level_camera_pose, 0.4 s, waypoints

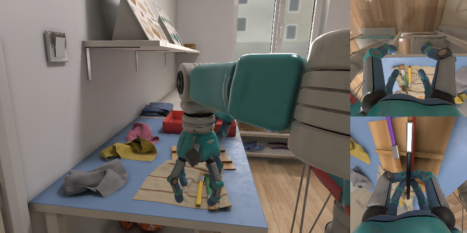R 139 293 851, -38 92 -5, 68 24 -69, 11, tips 0 -12 123, 13 0 123, 0 12 123, -13 0 123. L 44 260 434, 0 100 0, -82 0 -57, 69, tips 0 42 123, 41 0 123, 0 -41 123, -41 0 123. Base. Camera 371, 0 24 97, 100 0 0
R535573463462592495568524431011t500500500i500500500m500500500r500500500 L511565359500600500418500443069t500500500i500500500m500500500r500500500 B500500500

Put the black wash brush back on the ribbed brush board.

R540581477453588493565530430000t500509496i489499495m500487493r512499494 L511565359500600500418500443070r499500500
